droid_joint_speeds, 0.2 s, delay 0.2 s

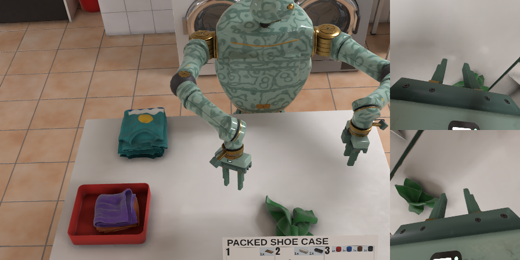R joints 116 16 -100 57 -116 96 40, 699 -135 145, 23 -1 -97, -46 -88 -10, 40. L joints 104 43 -75 83 131 -120 -7, 605 257 154, 7 -12 -99, 100 5 6, 37. Torso joints 208. Base. Camera 1751 -129 1455, -70 -8 -71, -3 100 -8

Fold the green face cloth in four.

[-0.05, -0.02, 0.09, 0.08, -0.06, 0.00, 0.72, 0.64, -0.05, -0.17, 0.03, -0.11, -0.20, 0.14, 0.00, 0.64, 0.000, 0.000, 0.000, 0.00]
